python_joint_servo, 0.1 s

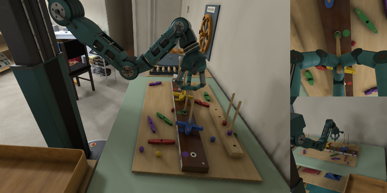R joints 7 43 94 -17 -102 -161, 589 -96 163, -3 2 -100, -81 58 4, 3, tips 0 -9 135, 9 5 136, -9 5 136. Torso joints 620. Base. Camera 476 -694 476, -10 85 -51, 99 11 -1
arm.servo_j([0.129, 0.752, 1.641, -0.302, -1.784, -2.811])
arm.gripper.move(0.003)
arm.move_thumb(0.000, -0.009, 0.135)
arm.move_index(0.009, 0.005, 0.136)
arm.move_middle(-0.009, 0.005, 0.136)
torso.move(0.620)
base.move(0.000, 0.000, 0.000)

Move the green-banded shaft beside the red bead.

arm.servo_j([0.129, 0.749, 1.643, -0.302, -1.784, -2.810])
arm.gripper.move(0.004)
arm.move_thumb(0.000, -0.010, 0.135)
arm.move_index(0.010, 0.006, 0.136)
arm.move_middle(-0.010, 0.006, 0.136)
